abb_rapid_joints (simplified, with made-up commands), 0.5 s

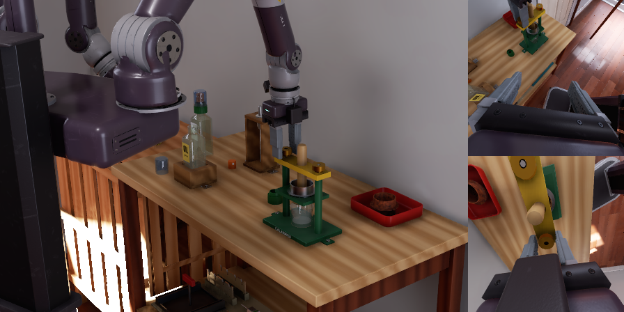R joints 7 39 35 84 0 21 107, 464 -238 178, 2 0 -100, -91 41 -2, 38. L joints -11 2 55 125 117 44 -8, 281 8 285, 17 -66 -73, -98 -18 -7, 94. Torso joints 941. Base. Camera -990 -1099 813, 77 53 -36, 56 -83 -3
T_ROB_R: MoveAbsJ [7.0,39.3,34.5,83.5,0.4,21.2,106.7], v10, fine, tool0;
T_ROB_R: g_MoveTo 38.0;
T_ROB_L: MoveAbsJ [-10.5,1.8,55.0,124.8,116.9,43.7,-8.0], v10, fine, tool0;
T_ROB_L: g_MoveTo 94.0;
Set_torso [941.4];
Set_base [0.0,0.0,0.0];

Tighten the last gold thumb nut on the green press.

T_ROB_R: MoveAbsJ [7.2,39.2,34.8,83.2,0.7,21.5,43.1], v10, fine, tool0;
Set_base [0.2,-0.1,0.0];
